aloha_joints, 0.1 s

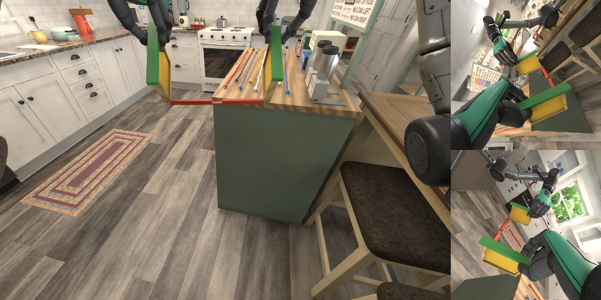R joints 95 18 -23 69 80 -101 -50, 594 -101 1202, 34 16 -93, 1 98 17, 15, tips 15 30 124, 21 60 126, 4 61 125, -13 61 122, -28 56 109. L joints 92 29 -28 77 87 -97 -50, 589 141 1187, 38 -14 -91, -4 99 -17, 0, tips 15 -39 123, 21 -53 124, 4 -53 125, -12 -52 120, -27 -52 110. Torso joints 201. Base. Head 0 30. Camera 169 0 1258, 76 0 -64, 0 -100 0
[1.606, 0.506, -0.490, 1.337, 1.521, -1.686, -0.879, 0.00, 0.015, -0.039, 0.123, 0.021, -0.053, 0.124, 0.004, -0.053, 0.125, -0.012, -0.052, 0.120, -0.027, -0.052, 0.110, 1.652, 0.322, -0.408, 1.212, 1.397, -1.769, -0.879, 0.15, 0.015, 0.030, 0.124, 0.021, 0.060, 0.126, 0.004, 0.061, 0.125, -0.013, 0.061, 0.122, -0.028, 0.056, 0.109, 0.201, 0.000, 0.000, 0.000, 0.001, 0.523]

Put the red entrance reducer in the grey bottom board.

[1.603, 0.507, -0.489, 1.339, 1.523, -1.683, -0.876, 0.00, 0.021, -0.061, 0.114, 0.020, -0.043, 0.120, 0.004, -0.045, 0.121, -0.013, -0.050, 0.120, -0.027, -0.052, 0.110, 1.650, 0.323, -0.406, 1.214, 1.398, -1.766, -0.876, 0.00, 0.017, 0.051, 0.117, 0.020, 0.046, 0.121, 0.004, 0.055, 0.123, -0.012, 0.056, 0.120, -0.028, 0.056, 0.109, 0.201, 0.000, 0.000, -0.033, 0.001, 0.523]
